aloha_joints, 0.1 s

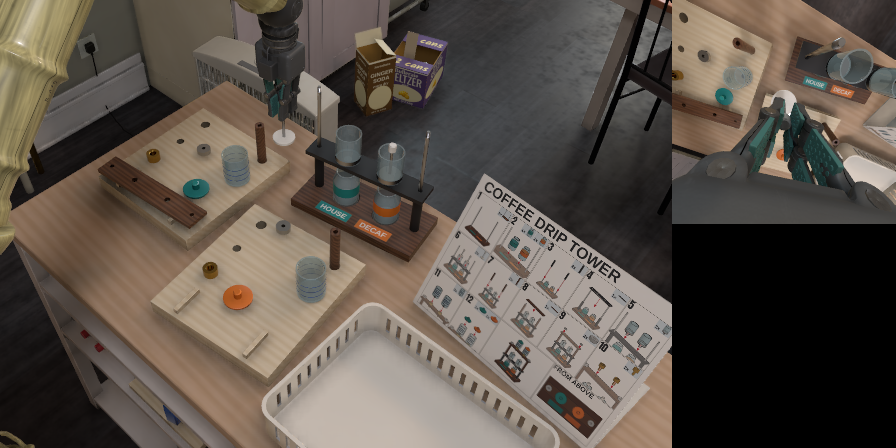R joints 135 7 -7 89 0 -46 2, 823 -354 1167, 0 0 -100, -21 -98 0, 11. Torso joints 816. Base. Camera -210 -840 2089, 63 22 -75, 35 -94 2
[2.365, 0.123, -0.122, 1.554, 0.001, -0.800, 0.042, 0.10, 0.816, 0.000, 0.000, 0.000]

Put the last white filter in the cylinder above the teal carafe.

[2.352, 0.182, -0.155, 1.458, -0.024, -0.875, -0.005, 0.06, 0.816, 0.000, 0.000, 0.000]
